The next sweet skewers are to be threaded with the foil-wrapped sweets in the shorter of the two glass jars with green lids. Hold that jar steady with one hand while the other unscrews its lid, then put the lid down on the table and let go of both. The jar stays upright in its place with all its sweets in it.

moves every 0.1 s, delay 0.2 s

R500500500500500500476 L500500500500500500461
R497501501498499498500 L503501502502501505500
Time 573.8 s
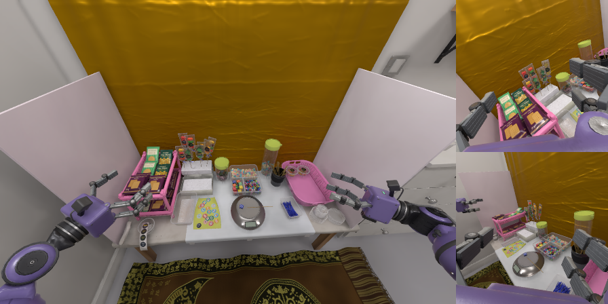C540 R592614337416507554552538576128e628587224 L421600332536507593591521463128e404615193

R493502503496498496500 L506502505504502514500
R488504506493496493500 L510502508506504524500
R485506508490495490500 L514503510508506531500
R483506509489495487500 L516505512510507535500
R482506508489495486500 L516505512510508536500
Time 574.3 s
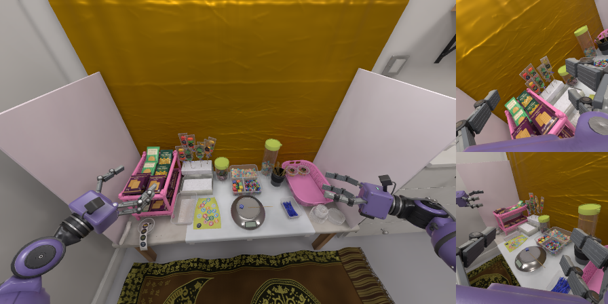C540 R588615339415518549552540575115e630583226 L425600335538510592580547462112e401614195

R482506509490496486500 L515504511510509536500
R482507509491497485500 L515504511510509536500
R481507509492497484500 L515504511511509535500
R480507510493498484500 L515504511511510535500
R478508511494500484500 L515504511511511535500
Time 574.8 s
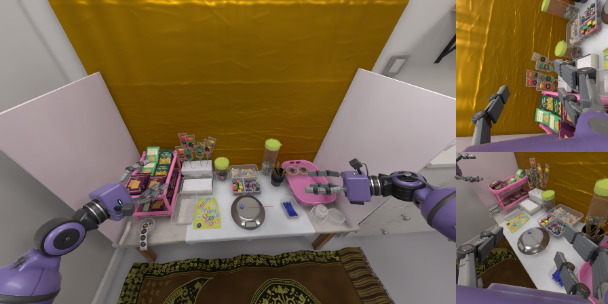C540 R578619344420548536557540572104e635567239 L433603341542520589523592468089e391608205

R477508512495502483500 L515504511511511535500
R474509514497504483500 L514504511511511534500
R471509516499506484500 L514504511511512534500
R468510517501508485500 L515504511512512534500
R465511519504510486500 L515504511512512534500
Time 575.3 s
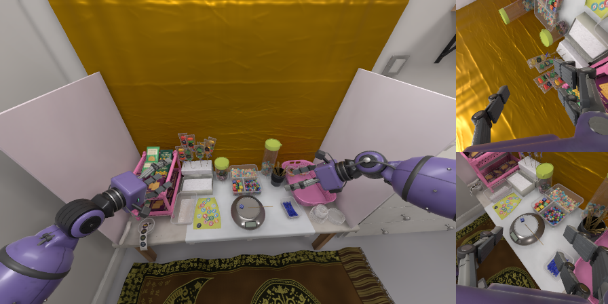C540 R564624350440573532570527567104e634552256 L442605348543530585455589492089e382600217

R462511521507512490500 L515504510511513534500
R459511522509513493500 L514503511511513534500
R458512522511513497500 L514503511512514533500e491477530
R458512523513512500500 L514504511512514533500e493477530
R464511520512510502500 L514504511512514533500
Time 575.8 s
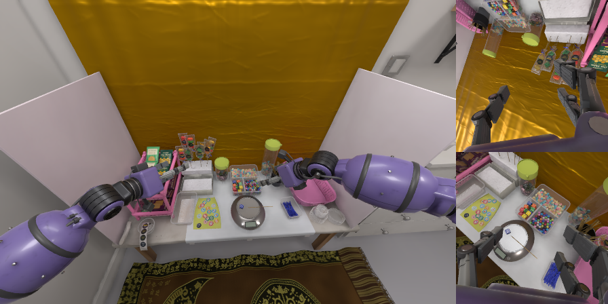C540 R544630362464578551585505552104e625560271 L450607354541538583412540525089e377591232

R472509516510508503500 L515504511512514533500
R483506509506505502500 L515504510512514533500
R494504503 L515503511512515533500
R501502501501501501500 L515503511512515534500
L514504511512514534500
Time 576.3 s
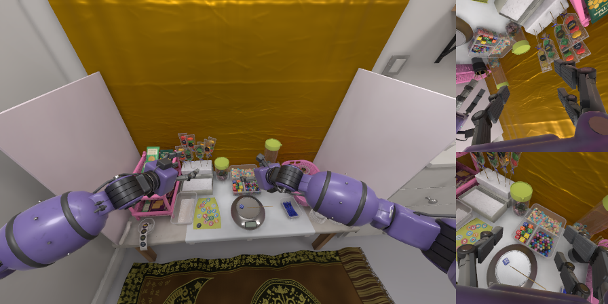C540 R528634370470567568591500541104e612583275 L458610360537544582418473551089e376581248

L514504511511514533500
R500500500 L515503511511515533500
L515503511511515533500
L515504511511514533500
L515504512512514533500
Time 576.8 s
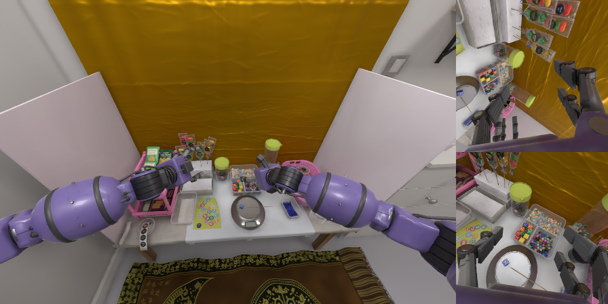C540 R528634370470567568592500540104e612584275 L466612367530547583470422555089e380574263

L516504512511514534500
L515504512511514534500e516488526
L516503511511514534500
L514503511511513534500
L515503511510513534500
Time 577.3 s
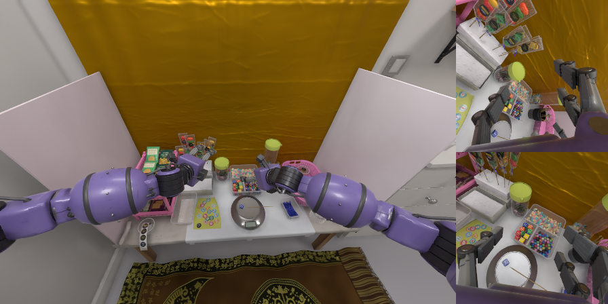C540 R528634370470567568592500540104e612584275 L474614373523545586539414534089e388570277

L515504512510513535500
L515504512510512535500
L515503511510512535500
L515503511510512535500e524489521
L513503510509510530500e522490518
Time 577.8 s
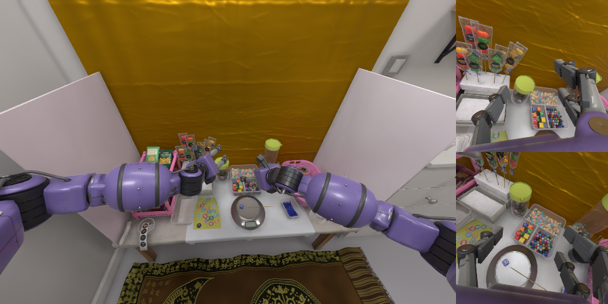C540 R528634370470567568592500540104e612584275 L484616380515539591593462501089e401564292

L510502508507507524500
L506501504504504515500
L502500502502501506500
hold
hold
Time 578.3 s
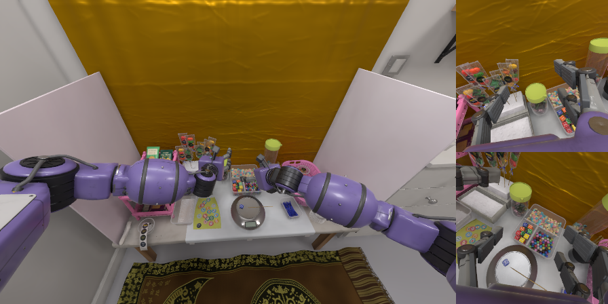C540 R528634370470567568592500540104e612584275 L488617384512534593599500487089e409561298

hold
L500502499
Re500503501 L500504499e497509497
Re501505501 L500507500e496516496
R500499500e502505502 L500509500e496518497
Re503505503 L500509501e496518498
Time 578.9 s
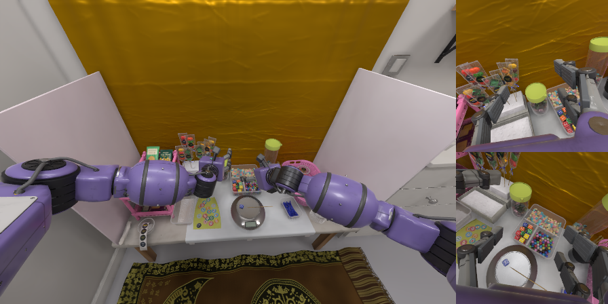C540 R528633370470567568592500540104e612583274 L488618384512534593599500488089e409562297

Re503506504 L500513500e496520498
Re504507505 L500514500e496522498
R500499500e504508505 L500515500e496524499
Re505510506 L500517500500500500500e496526499
Re505510507 L500519500e496528500
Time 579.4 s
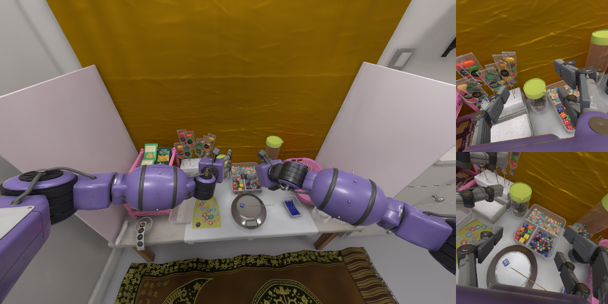C540 R529626368470567568592500540104e614580274 L488617382512534593599500488089e408566294

Re505510507 L500520500e496529500
Re504511507 L500520500e496530500
Re504511508 L500521500e496530500
Re504511508 L500522500e497531501
Re504511508 L501522500500500500500e497531501
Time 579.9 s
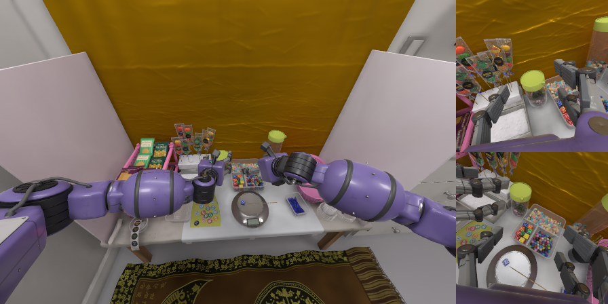C540 R529614364470567568592500540104e616574273 L488617378512535593599500488089e406570290

Re504511508 L500521501e497531501
Re504511508 L499521501e497531501
Re503512509 L500521500e497531501
Re503512509 L500521500e497530501
Re503511509 L500519500e497529501
